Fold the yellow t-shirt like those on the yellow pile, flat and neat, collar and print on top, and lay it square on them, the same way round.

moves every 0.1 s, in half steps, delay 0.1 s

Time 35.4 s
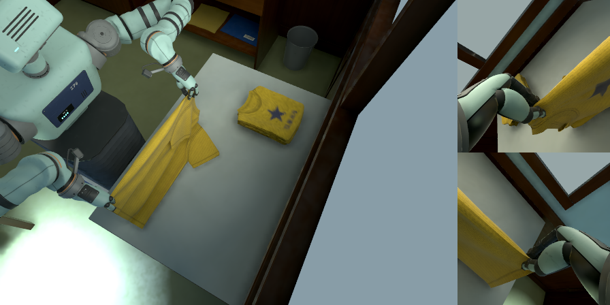C565 R418680297500600500588500453000t513528605i518540605m504541606e339634261 L469680391500600499412500547000t513472605i518460605m503461606e459652475

hold
hold
hold
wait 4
R498502502 L498502500
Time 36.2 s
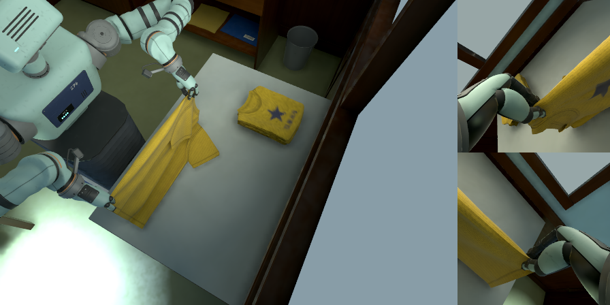C565 R418680297500600500588500453000t513528605i518540605m504541606e339634261 L469680391500600500412500547000t513472605i518460605m503461606e459652475

R500508500 L500510500
R506516497 L504516498502502500500e506522495
R510520497 L508520495e507528491
R515520492 L513520493
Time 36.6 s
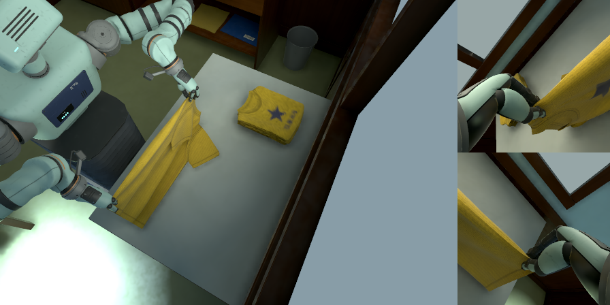C565 R419683296500600500588500453000t513528605i518540605m504541606e339635260 L470683390499600500412499548000t513472605i518460605m503461606e459654474

R521516488 L519518490
R525514487 L525516487
R525514487 L527514485
R525514487 L525514485
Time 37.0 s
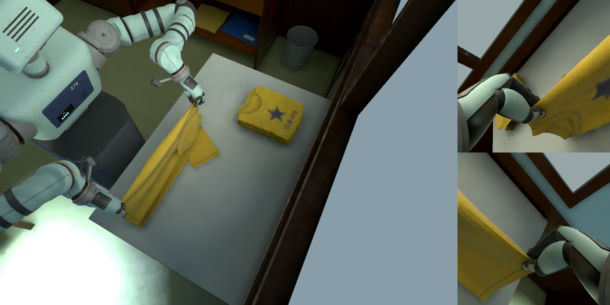C565 R424688294500600500588501453000t513528605i518540605m504541606e343638260 L475687388499600501412499548000t513472605i518460605m503461606e460659472

R523516488 L523516488
R519518488 L521520490
R517520490 L519522490
R515522492 L515522490
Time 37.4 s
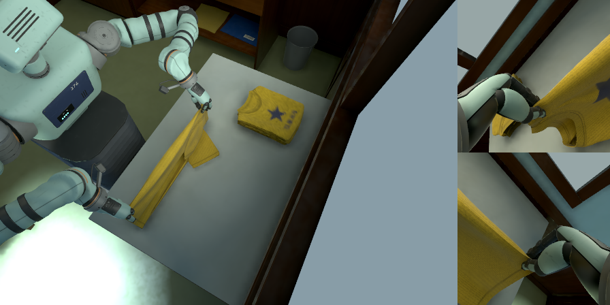C565 R430692291500600500588500453000t513528605i518540605m504541606e347640260 L480692385499600501412499548000t513472605i518460605m503461606e461664469

R513522493 L513522493
R510516495 L510516495
R504510498 L506508497
L500502500
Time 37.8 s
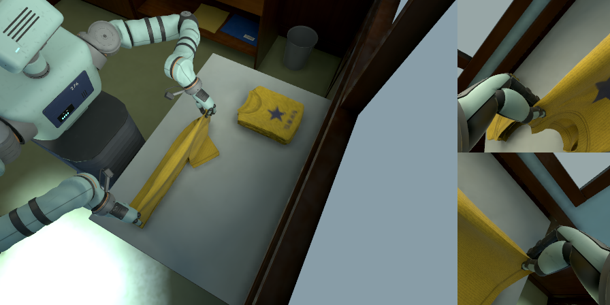C565 R433697289500600500588500453000t513528605i518540605m504541606e349643259 L483697383499600501412499548000t513472605i518460605m503461606e462668468

R500498500
hold
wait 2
L498498500
hold
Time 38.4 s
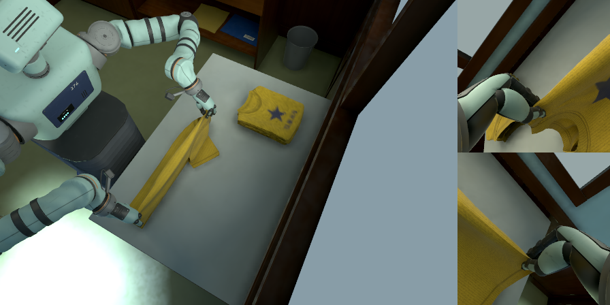C565 R433697289500600500588500453000t513528605i518540605m504541606e350643259 L483697383500600500412499548000t513472605i518460605m503461606e462669468

hold
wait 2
R500504500 L500502500
R502510498 L504510500
R506520495 L508520497500500498500
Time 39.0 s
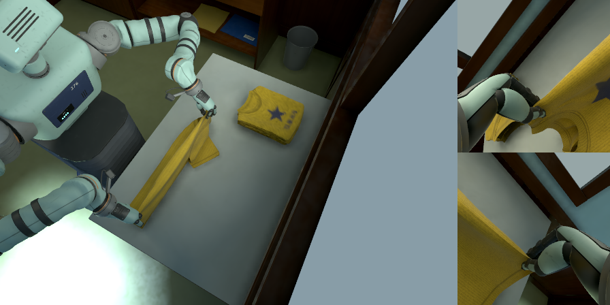C565 R433698289500600500588500453000t513528605i518540605m504541606e350644259 L484698383499600500412499548000t513472605i518460605m503461606e462669467

R510526495 L512526495
R515528492 L515528492
R519524488 L519526490
R523524488 L523524488e500532482
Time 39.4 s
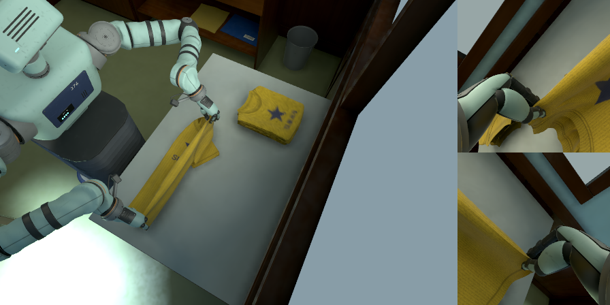C565 R436704287500600500588500453000t513528605i518540605m504541606e352647259 L487704381500600500412500548000t513472605i518460605m503461606e461673466

R527522485 L525522485
R527522485 L527522485
R525522487 L527522485
R525524487 L525524487
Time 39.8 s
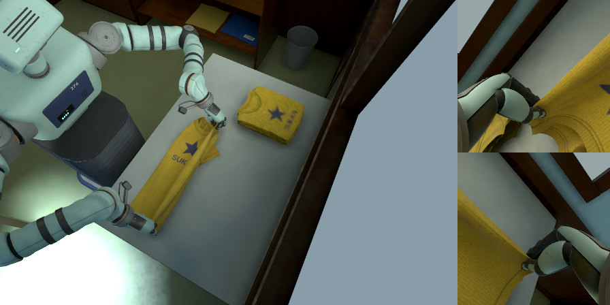C565 R442710284499600500588501453000t513528605i518540605m504541606e356651260 L493710378500600501412500548000t513472605i518460605m503461606e462679463

R523524488 L523524488498500498500
R521524490 L521524490
R517524492 L517522492
R513516493 L513518493
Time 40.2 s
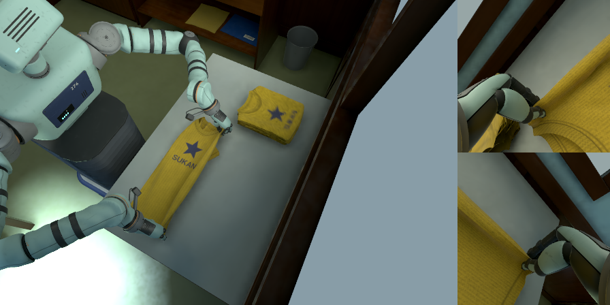C565 R448716281499600500588501453000t513528605i518540605m504541606e360655260 L498716375500600500412500548000t513472605i518460605m503461606e461683459

R508510495 L508510495
R502504498 L502504498
hold
L498496502
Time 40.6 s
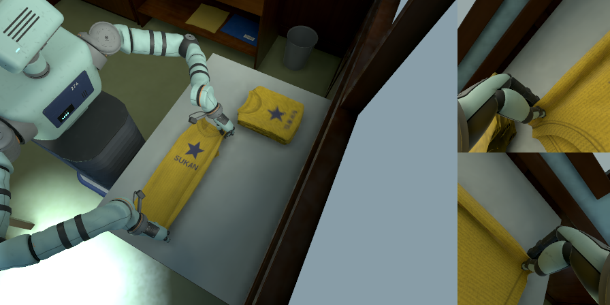C565 R449719280500600500588500453000t513528605i518540605m504541606e362657261 L500719374500600500412500548000t513472605i518460605m503461606e461685458

R498496500498500500500
hold
hold
R500498500 L500498500
R502500500 L504498498
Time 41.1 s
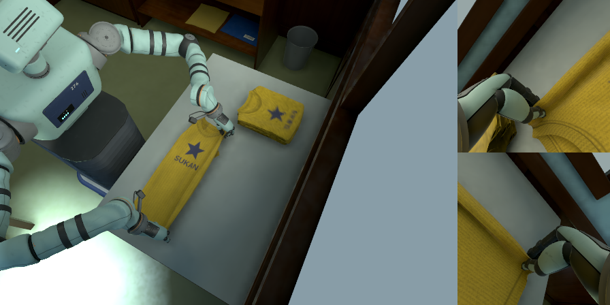C565 R449719280500600499588500453000t513528605i518540605m504541606e362657261 L500719374500600500412501548000t513472605i518460605m503461606e461685458

R504500500 L506498495
R504500500 L506500495
R504500500 L508500497
R504502498 L508500497
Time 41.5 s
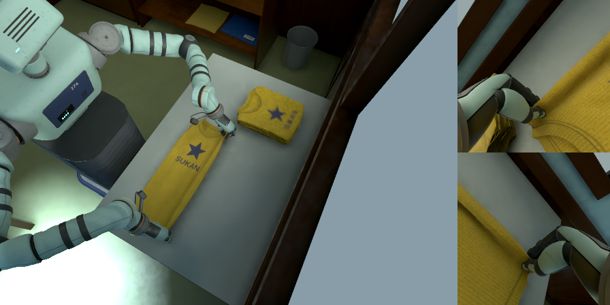C565 R451719280500600499588500453000t513528605i518540605m504541606e363657261 L502719373500600500412501548000t513472605i518460605m503461606e461685456

R502500498502502500500 L506498497
R502500498 L504498498
R500498500 L500498498500500500500
L498496500
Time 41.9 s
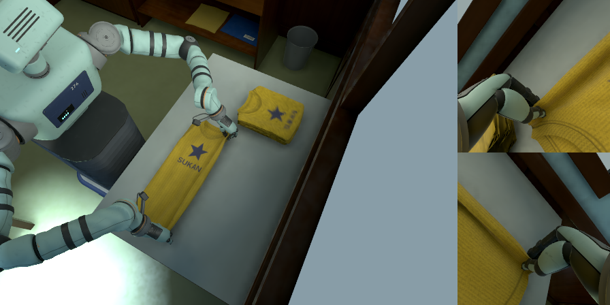C565 R452720279500600500588501452000t513528605i518540605m504541606e364658262 L503720372500600500412500548000t513472605i518460605m503461606e462685455

hold
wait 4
Rt506541476i497476485m501488492 Lt506459476i496524485m501512492
Rt502519492i499496497m500505499 Lt502481492i499503497m500494499
Rt500489500i500523502m500524501 Lt500512500i500475502m500476501
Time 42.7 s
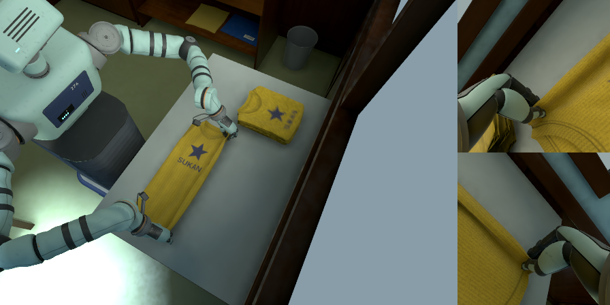C565 R452720279500600500588501452000t513528605i518541605m503542606e364658262 L503720372500600500412500548000t513472605i518460605m504461606e462685455

Rt500476500i500531501m500527500 Lt500524500i500471501m500469500
Rt500470500i500529499m500522499 Lt500530500i499468499m500473499
Rt500483499i500516498m500513499 Lt500517499i499484498m500485498
Ri500505499 Lt500505499i500494499m500495499
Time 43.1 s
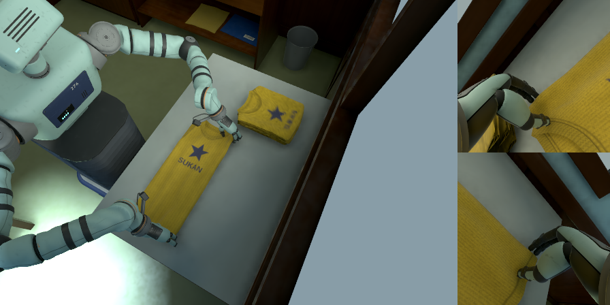C565 R452720279500600500588501452045t513510605i518569606m503568606e364658262 L503720372500600500412500548046t513490605i518432606m503431606e462685455

Rt500500499
Rt500501500 Li500501500
Li500501500
R500496500 L500496500
R502494500 L502494500
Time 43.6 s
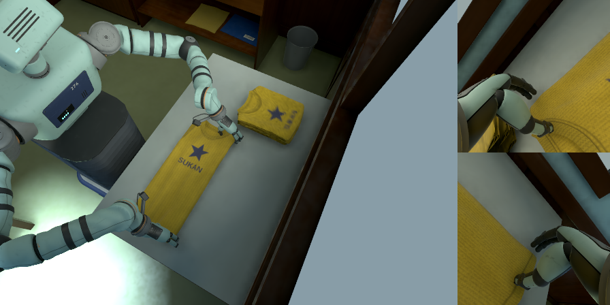C565 R452720279500600500588501452056t513505604i518574605m503574605e364658262 L503720372500600500412500548057t513495604i518426605m503426605e462685455

R504494498 L504494498
R504494498 L504494498
R504492498 L504492498
R504490500 L504490498
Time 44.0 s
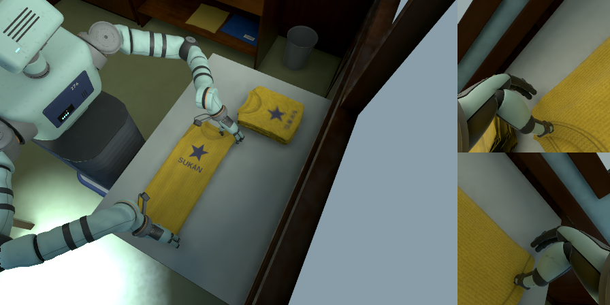C565 R453720278499600500588501452056t513505604i518574605m503574605e364658262 L505719371500600500412500548056t513495604i518426605m503426605e462685454

R504488500 L504488498
R504484498 L504484498
R504476498 L504476498
R504468498 L502468500
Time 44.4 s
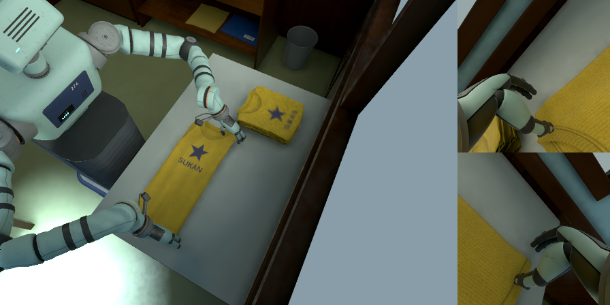C565 R454717278500600500588501452056t513505604i518574605m503574605e365657262 L506717371500600500412500548056t513495604i518426605m503426605e463684453

R502464500 L502464500
R500462500 L502462500
R500470500 L500470500
R498484500 L498484500
